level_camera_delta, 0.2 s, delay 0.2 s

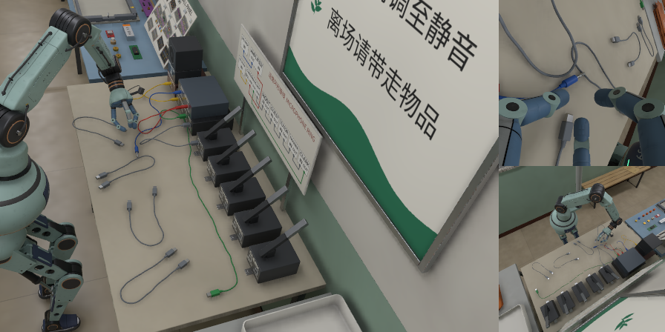R -305 1279 1513, 40 57 -72, -63 -40 -67, 32, tips 0 -24 147, 21 12 147, -21 12 147. Base. Camera 1358, 9 69 72, 99 -13 0

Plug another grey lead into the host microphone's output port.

R447521505498456499501i500500500m500501500 B500500500
